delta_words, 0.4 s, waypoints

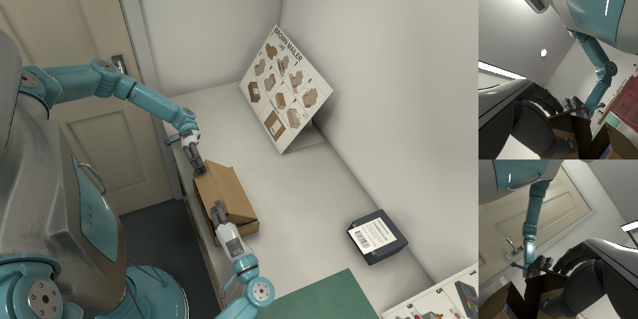R -33 788 403, -22 48 85, -36 -85 39, 50, tips 15 16 124, 21 77 126, 4 85 126. L -99 788 562, 44 48 -76, -1 85 53, 49, tips 15 -16 124, 21 -77 126, 4 -84 125. Base. Camera 1781, 2 79 61, 100 -2 0

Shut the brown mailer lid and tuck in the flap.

R left 3 down 8 near 2 tipaway 1 tipright 3 open 4t500498500i500502500m500502500 L left 1 up 31 away 19 tipaway 3 ccw 9 tipleft 8 open 3t500503500i500497499m500499500 B500500500
